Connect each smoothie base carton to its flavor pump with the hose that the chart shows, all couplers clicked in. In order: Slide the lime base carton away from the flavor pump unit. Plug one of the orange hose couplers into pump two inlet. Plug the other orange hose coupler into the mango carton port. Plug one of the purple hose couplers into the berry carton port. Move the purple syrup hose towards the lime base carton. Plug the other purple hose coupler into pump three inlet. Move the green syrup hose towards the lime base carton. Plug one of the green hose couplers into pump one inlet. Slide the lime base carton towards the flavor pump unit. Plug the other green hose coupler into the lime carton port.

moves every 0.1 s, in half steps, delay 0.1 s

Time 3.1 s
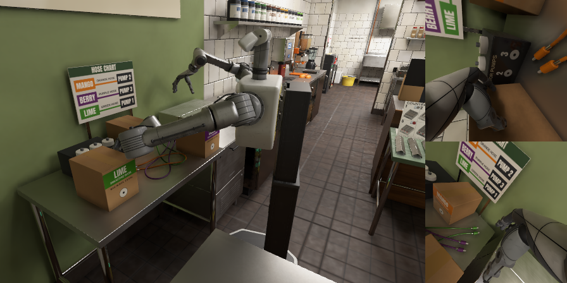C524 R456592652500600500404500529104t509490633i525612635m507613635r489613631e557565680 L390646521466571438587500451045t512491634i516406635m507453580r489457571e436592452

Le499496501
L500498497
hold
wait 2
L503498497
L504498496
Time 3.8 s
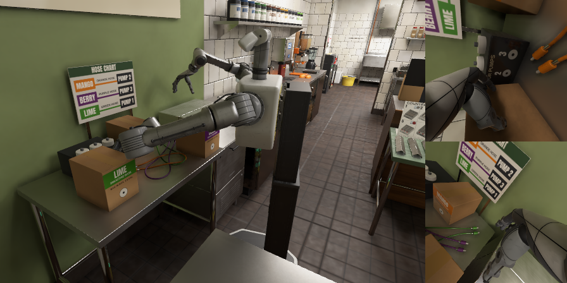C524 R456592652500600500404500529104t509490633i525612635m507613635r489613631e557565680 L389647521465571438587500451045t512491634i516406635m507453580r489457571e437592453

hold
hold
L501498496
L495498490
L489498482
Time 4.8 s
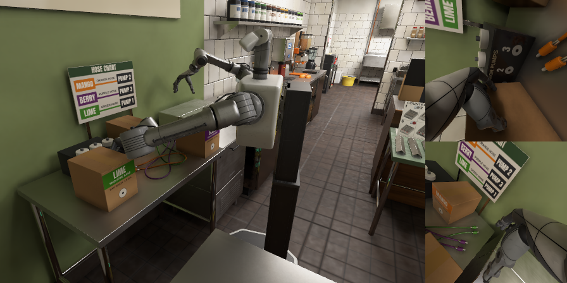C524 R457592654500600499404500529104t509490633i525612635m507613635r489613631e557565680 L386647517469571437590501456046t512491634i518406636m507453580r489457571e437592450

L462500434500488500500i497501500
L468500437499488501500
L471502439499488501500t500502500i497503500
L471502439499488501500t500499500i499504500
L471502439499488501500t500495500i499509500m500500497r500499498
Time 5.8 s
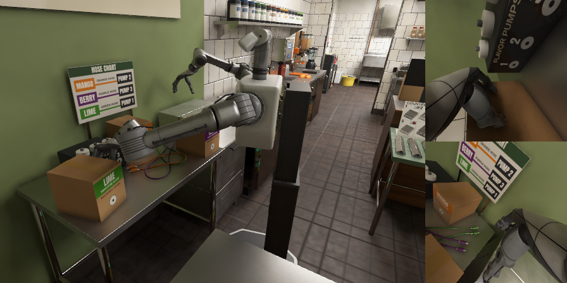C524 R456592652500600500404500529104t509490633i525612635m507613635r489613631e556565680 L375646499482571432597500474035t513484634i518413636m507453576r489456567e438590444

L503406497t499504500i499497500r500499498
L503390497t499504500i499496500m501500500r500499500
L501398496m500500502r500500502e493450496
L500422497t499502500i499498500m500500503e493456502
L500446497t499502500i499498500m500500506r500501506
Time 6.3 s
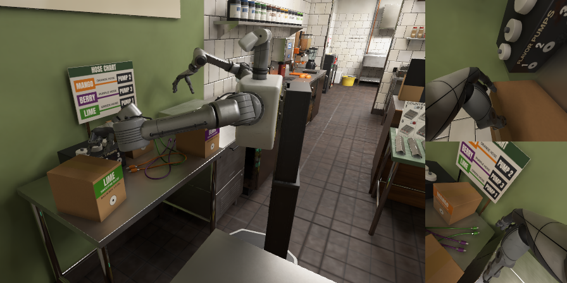C524 R456591652500600500404500529104t509490633i525612635m507613635r489613631e557565680 L375624499481571432596501474041t512489634i517409636m507453575r489456566e437580443

L501470499t500503500i500497500m500500505
hold
L503496497
hold
L504502501t500499500
L515520522500512500500t501496500i500504500
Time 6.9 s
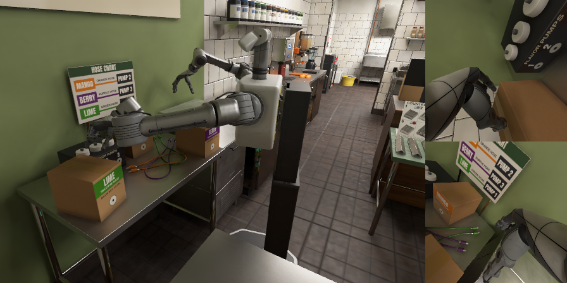C524 R456592652500600500404500529104t509490633i525612635m507613635r489613631e557565680 L375619500481571432597500474046t512492634i517406636m507453580r489457572e436575442

L531542544503524500500t501493500i500507499
L545562564504534498500t502490500i500510499
L552574573504540498500t502490500i500510500e502540513
L556580582504544498500t502492500i500511500e502542515
L557582583505546497500t501493500i500510500e504544517
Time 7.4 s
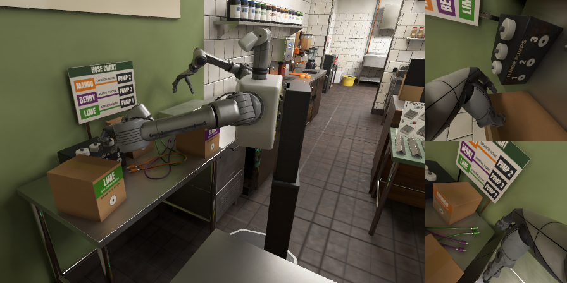C524 R456592652500600500404500529104t509490633i525612635m507613635r489613631e557565680 L382631512468572439589500454031t513482634i517416635m507453580r489457572e436582444

L557582583507546495500t501493500i500504500
L554580578504544496500t499501500i500503500
L549572571504542496500t501487497i502516496m500500498r500500498
L543564563504536496500t500500501i500502500m500500501r500500499e507536519
L534550549504528498500t500498500i500501500m500500501e504524517
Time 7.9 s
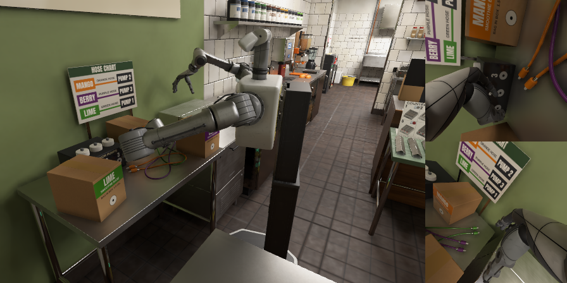C524 R456592652500600500404500529104t509490633i525612635m507613635r489613631e557565680 L395651534450575457564499424017t515474634i517428635m507453580r489457571e438594450

L525536535504522498500t499504501i498492502m500500501r500500501e504520514
L514520518i499496501
L507506507501506499500
hold
hold
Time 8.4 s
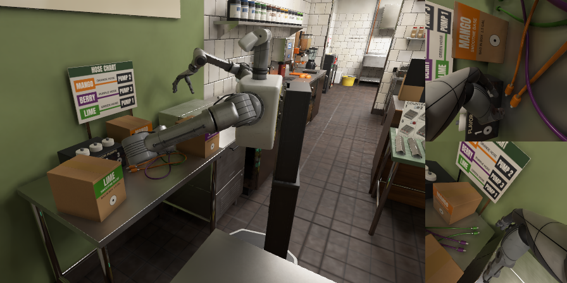C524 R456592652500600500404500529104t509490633i525612635m507613635r489613631e556565680 L401660543445576467552500414017t515473634i516426636m507453580r489457571e438598452

hold
L501520496501502501500
L502542494501506501500
L504554496500506500500
L504548496500506500500
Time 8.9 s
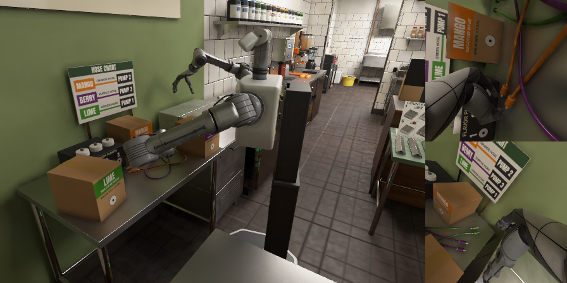C524 R456592652500600500404500529104t509490633i525612635m507613635r489613631e556565680 L401664543444576468550500413017t515473634i516426636m507453580r489457571e440601452

L503540497e507518504
L500528497t500499500i500502500
L500514500t500498500i500503499
Lt501490498i501510497m500500498r500500498
Lt501482496i502518495m500500496r500500497
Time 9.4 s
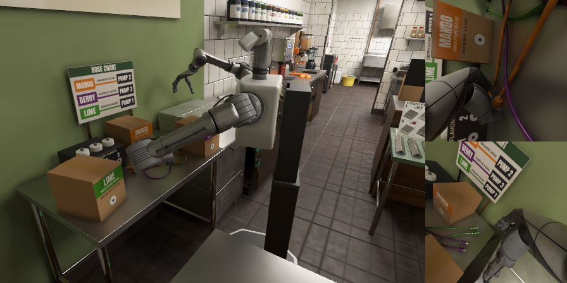C524 R456592652500600500404500529104t509490633i525612635m507613635r489613631e557565680 L401673543443576469547500412016t515472634i517428635m507453580r489457571e441605452

L501498499t500501501i500498501m500500501r500500501
Lt499500500i500498501m500500502r500500501
Lt500489497i501510497m499500500r500500499
Lt502475491i503524491m500500496r500500497
Lt502474490i504525490r500500497
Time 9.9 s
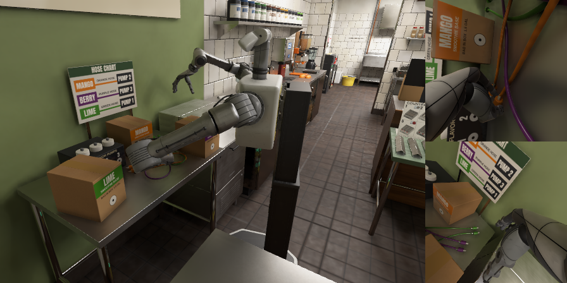C524 R456592652500600500404500529104t509490633i525612635m507613635r489613631e557565680 L401673543443576469547500412006t516466633i517433634m507453579r489457570e441605452

Lt502474490m500500497r500500497
Lt502474490i504524490m500500497r500500497
Lt502474490m500500497r500500497
Lt502474490m500500497r500499497
Lt502474490m500500497r500499497
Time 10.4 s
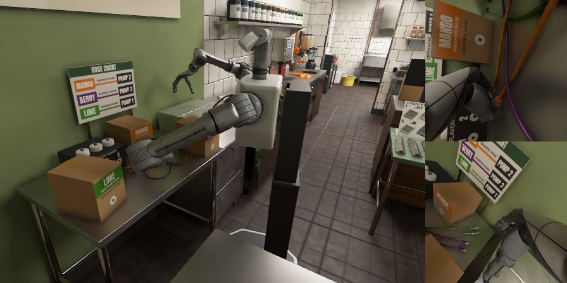C524 R456592652500600500404500529104t509490633i525612635m507613635r489613631e557565680 L401673543443576469547500412005t516465633i517434634m507453573r489456564e441605452

Lt502475490m500500497r500499497
L501494499t502475490m500500497
L500466497500502500500t502475490m500499497r500499498
L498438496497506497500t502475490
L492430491485520492500t502475490r500498499
L485438487475536489500t502475490e470398489
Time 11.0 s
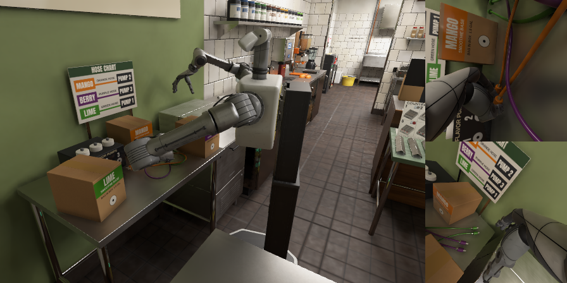C524 R456592652500600500404500529104t509490633i525612635m507613635r489613631e557565680 L401668543443577470546499411005t516465633i517434634m507452568r489455561e440602451

L481450486468544488500t502475490
L479460484467544489500t502475490
L481472486465544491500t501475490
L481482486466544494500t501475490
L482494484464546495500t501475490
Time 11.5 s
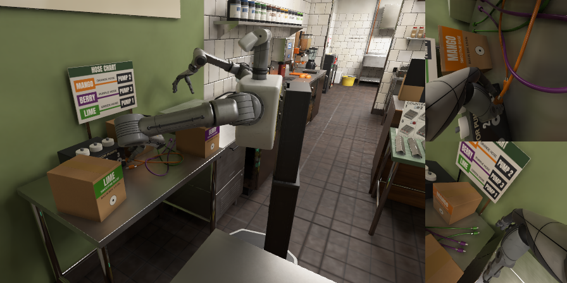C524 R456592652500600500404500529104t509490633i525612635m507613635r489613631e556565680 L396656540439573471511472405005t516464633i517434634m507452568r489453560e434577450

L482508484464544498500t501475490
L482518484465544503500t501475491
L482524484466542505500t501475491
L485526484469538507500t501475490
L488524487474534509500t501475490e495486533
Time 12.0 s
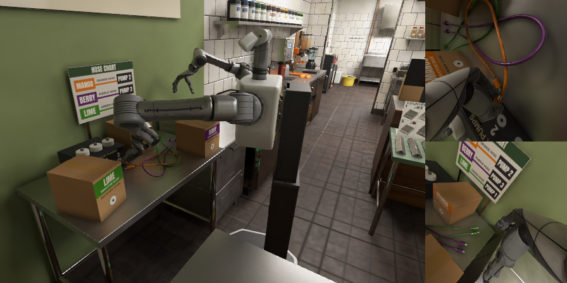C524 R456592652500600500404500529104t509490633i525612635m507613635r489613631e557565680 L391658537428565475479446419005t516464633i517434634m507452568r489453560e432565457

L492520488481526507500t501475490e497492527
L495514490486518504500t501475490e497494519
L498508493492510503500t501475490e498500511
L500500497t501475490
Lt501475490
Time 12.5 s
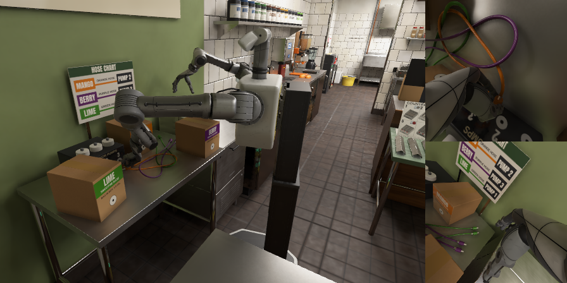C524 R456591652500600500404500529104t509490633i525612635m507613635r489613631e557564680 L387663535419556482465430438005t516464633i517434634m507452568r489453560e431562462

Lt501475490
Lt501475490
Lt501475490
Lt501475490
L500498497500502500500t501475490
Lt501475490
Lt501475490
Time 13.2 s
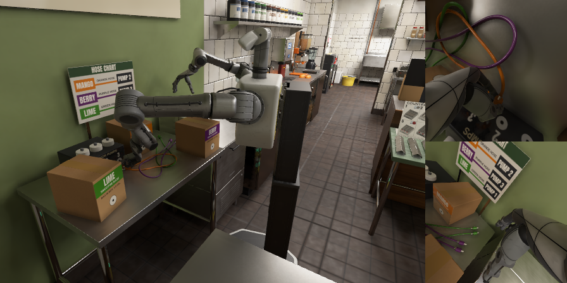C524 R456592652500600500404500529104t509490633i525612635m507613635r489613631e557564680 L387663535419556483465429439005t516464633i517434634m507452568r489453560e431563462

L500498494t501475490
L483498483501502501500t501475490
L466500469502506504500t501475490
L459502471502508504500t500475490i504525489
L463500481t500475490
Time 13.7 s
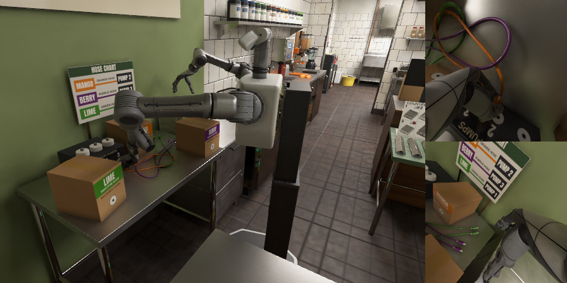C524 R456592652500600500404500529104t509490633i525612635m507613635r489613631e557564680 L382663532418555485464429439005t516464633i517434634m507452568r489453560e432563460

L474500496t501475490
L483498504501502501500t501475490
L486498506t500475490
L489498503t500475490
L489496503t500476490
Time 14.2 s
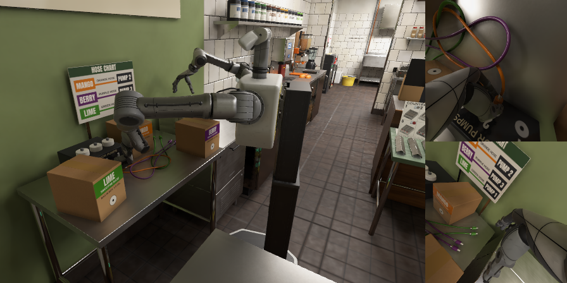C524 R456592652500600500404500529104t509490633i525612635m507613635r489613631e557564680 L377664531417554487463429439005t516464633i517434634m507452568r489453560e432563460

Lt500476490
Lt500476490
L490496505t500476491
Lt500476491
Lt500476491
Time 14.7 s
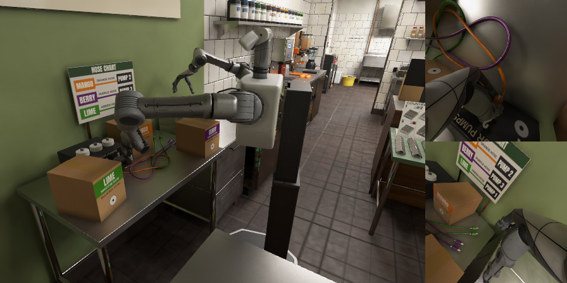C524 R456591652500600500404500529104t509490633i525612635m507613635r489613631e556564680 L377664531417554487463429439005t516464633i517434634m507452568r489453560e432564460

L492496503t500476491
L497496500t500476491
L501496499t500476491
L503502500t500476491
L503506503t500475491
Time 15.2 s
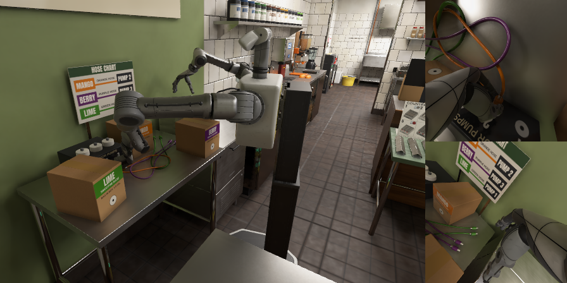C524 R456592652500600500404500529104t509490633i525612635m507613635r489613631e557564680 L377664531417554487463429439005t516464633i517434634m507452568r489453560e432564460

L500506500t500475490
L500502494t500475490
L498498493t500475490
L498496493t500475490
L498492493t500475490
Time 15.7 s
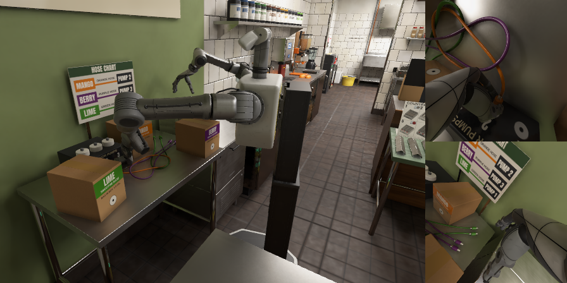C524 R456592652500600500404500529104t509490633i525612635m507613635r489613631e557564680 L377665531417554487464429439005t516464633i517434634m507452568r489453560e432565459

L500490494t500475490
L503488497t500475490
L503490500t500475490
L503492503t500475490
L504496504t500475490
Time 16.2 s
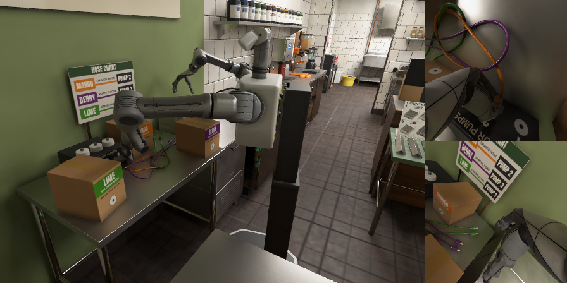C524 R456592652500600500404500529104t509490633i525612635m507613635r489613631e557564680 L377663531417554487463429439005t516464633i517434634m507452568r489453560e432563459

L504500504t500475490
L504504504t500475490
L503506503t500475490i504525490
L503506500t500475490
L501506496t500475490
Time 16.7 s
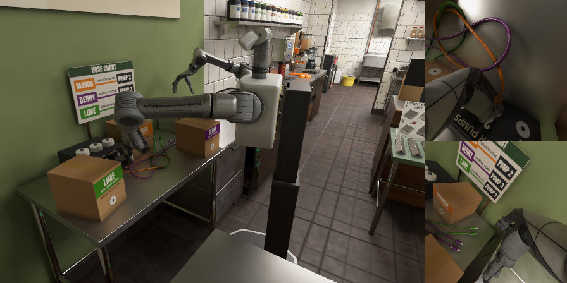C524 R456592652500600500404500529104t509490633i525612635m507613635r489613631e557564680 L377664532417554487464429439005t516464633i517434634m507452568r489453560e432564460

L500506494t500475490
L497502492t500475490
L497498492t500475490
L497492497t500475490
L496490502t500476491i505526489
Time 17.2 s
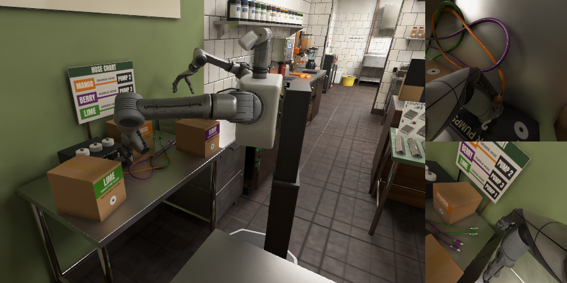C524 R456592652500600500404500529104t509490633i525612635m507613635r489613631e557564680 L377665531417554487464429439005t516464633i517434635m507452568r489453560e432565459

L496492504t500476491
L496494502t500476491
L494496500t500476491
Lt499476491
Lt499476491
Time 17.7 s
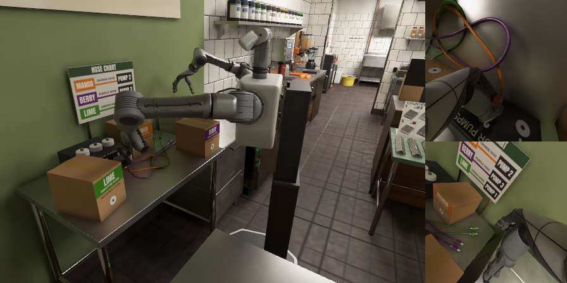C524 R456592652500600500404500529104t509490633i525612635m507613635r489613631e557564680 L376664532417554487463429439005t516464633i517434635m507452568r489453560e432564460

Lt499476491
Lt499475490i505527488
L494496500t499474489i505528487
L489496503t500473489
L483496507t499473489
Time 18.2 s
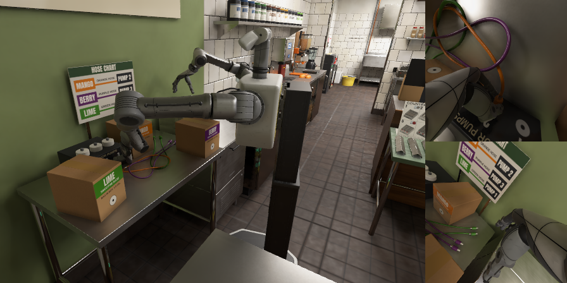C524 R456592652500600500404500529104t509490633i525612635m507613635r489613631e557564680 L376664532417554487463429439005t516464633i518434635m507452568r489453560e432564461

L479496511t500473489
L477494511t500473489
L475494513t503473489i504527488
L478496510t502473489i503527488
Lt502473489
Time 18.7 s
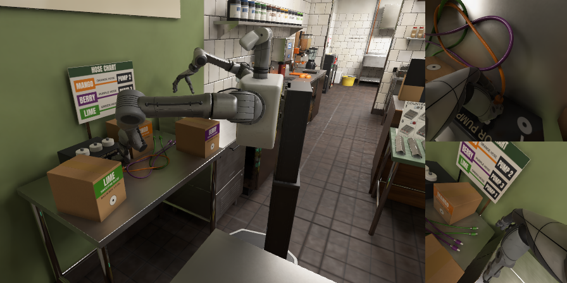C524 R456591652500600500404500528104t509490633i525612635m507613635r489613631e556564680 L373664533417555486463429439005t516464633i517434634m507452568r489453560e431564464

L492496503t503473489
L500498497t503473489
L501498499t503473489
L501498499t503473489
Lt503472489
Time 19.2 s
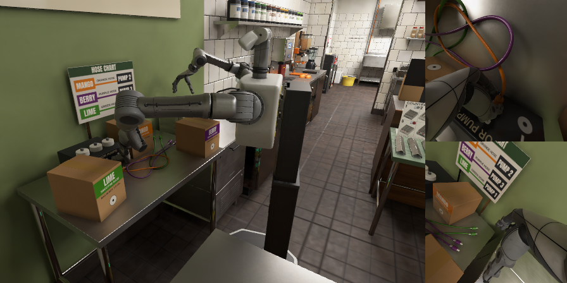C524 R456592652500600500404500529104t509490633i525612635m507613635r489613631e557565680 L373664533417554487464430439005t516464633i520434635m507452568r489453560e431564463

Lt503473489
Lt503473489
L503500497t503472489
L505500497t503472489
Lt503472489
L504500496t503472488
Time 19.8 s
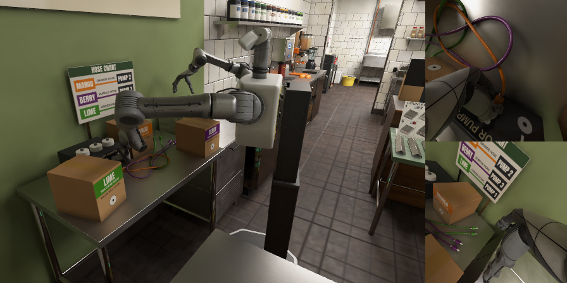C524 R456592652500600500404500529104t509490633i525612635m507613635r489613631e557564680 L373664533417554487464429439005t516464633i520434635m507452568r489453560e431564462

Lt503472488
Lt503472488
Lt502478492i501521492
Lt501493498i500507498
L501500496t500501500i501500500
Li501500500
L503496497i501499500
Re493504499 L526476501503496497500t500501500e500480500
L547454507510490495500t500502500i501498500e502468489
